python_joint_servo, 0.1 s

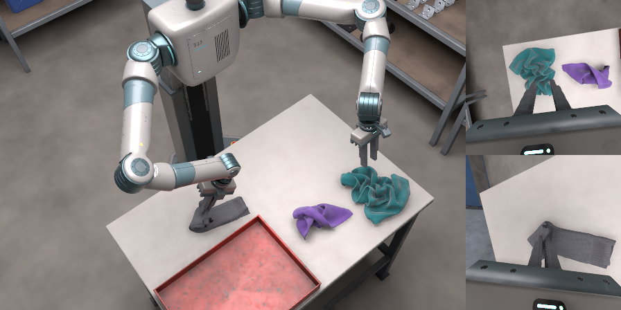R joints 85 41 -120 118 -107 88 -80, 448 -313 62, -13 -40 -91, 28 86 -42, 7. L joints 99 34 -111 87 88 -67 54, 734 221 212, 21 0 -98, 0 -100 0, 37. Torso joints 794. Base. Camera 1274 -698 1690, -48 31 -82, 61 79 -6
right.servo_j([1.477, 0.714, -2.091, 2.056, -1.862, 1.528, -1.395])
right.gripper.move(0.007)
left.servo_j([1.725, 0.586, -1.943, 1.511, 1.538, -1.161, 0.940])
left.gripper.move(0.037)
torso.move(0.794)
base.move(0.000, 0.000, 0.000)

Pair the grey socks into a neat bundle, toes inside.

right.servo_j([1.451, 0.602, -2.133, 1.999, -1.894, 1.571, -1.432])
right.gripper.move(0.017)
left.servo_j([1.726, 0.586, -1.943, 1.513, 1.538, -1.162, 0.940])
